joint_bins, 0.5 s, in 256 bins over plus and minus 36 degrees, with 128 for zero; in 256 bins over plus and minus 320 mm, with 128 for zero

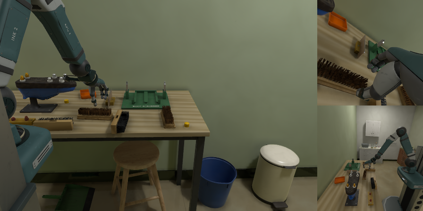R joints 19 22 129 -14 1, 542 -145 104, 11 -3 -99, 94 -32 11, 56, tips 15 11 124, 21 82 126, 4 82 125. Torso joints 588. Base. Camera -459 -412 522, 91 -2 -40, -1 -100 2

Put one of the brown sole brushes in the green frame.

113 136 117 138 72 150 128 128 128 128 128 128 128 128 128 128 128 128 128
